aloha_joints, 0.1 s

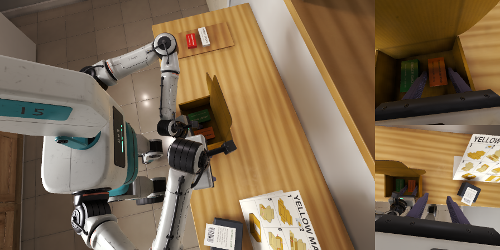R joints 127 35 -87 97 113 -105 65, 434 -151 1176, 21 0 -98, 0 -100 0, 60. L joints 98 16 -108 120 60 -85 115, 439 41 886, 51 6 -86, 12 -99 0, 69. Torso joints 337. Base. Camera 404 -234 1852, -3 33 -94, 99 -14 -8
[1.709, 0.281, -1.876, 2.089, 1.051, -1.483, 2.005, 0.54, 2.208, 0.615, -1.513, 1.687, 1.965, -1.826, 1.133, 0.47, 0.337, 0.000, 0.000, 0.000]

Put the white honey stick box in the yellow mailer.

[1.758, 0.298, -1.813, 2.103, 1.128, -1.517, 1.970, 0.54, 2.208, 0.616, -1.513, 1.688, 1.965, -1.826, 1.134, 0.47, 0.337, 0.000, 0.000, 0.000]
